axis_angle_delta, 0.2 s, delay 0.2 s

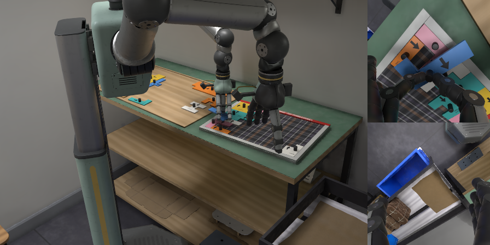R 383 -501 340, 0 0 -100, 0 100 0, 126, tips 0 -75 145, 23 74 147, 0 74 147, -23 74 147. L 448 136 89, -2 -5 -100, 19 98 -5, 7, tips 0 14 144, 23 -85 143, 0 -11 146, -23 -84 143. Base. Camera 13 -1349 873, 15 86 -48, 98 -20 -5

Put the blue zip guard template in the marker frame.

right position: -0.1 0.0 -0.1; rotation: -0.23 -0.93 0.29 0.1; index: 0.0 0.0 0.0; middle: 0.0 0.0 0.0; ring: 0.0 0.0 0.0
left position: 1.6 -5.2 -0.5; rotation: -0.04 -0.03 1.00 9.3; gripper: 0.0; thumb: 0.0 -2.0 -1.0; index: 0.0 0.0 0.0; middle: 0.0 3.3 -2.0; ring: 0.0 -0.6 -0.4
base: 0.0 0.0 0.0
